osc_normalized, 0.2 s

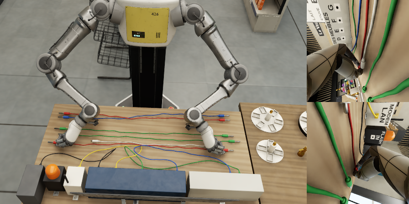R 627 -415 12, 0 -83 -56, 100 0 1, 0, tips 17 39 134, 17 62 136, 7 48 76, -11 44 68. L 632 403 12, 1 83 -56, -100 0 0, 1, tips 17 -38 133, 17 -62 134, 7 -48 68, -11 -46 61. Base. Camera 1385 50 1246, -65 0 -76, -3 100 3

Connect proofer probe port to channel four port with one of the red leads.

[0.002, 0.000, 0.068, -0.002, -0.002, 0.008, 1.00, 0.002, 0.006, -0.003, 0.000, 0.000, 0.000, 0.000, 0.001, -0.017, 0.000, 0.000, -0.007, -0.001, 0.000, 0.022, 0.002, -0.002, -0.007, 1.00, -0.007, -0.003, -0.004, 0.000, 0.000, 0.000, 0.000, 0.000, 0.000, 0.000, 0.000, 0.000, 0.000, 0.000, 0.000]
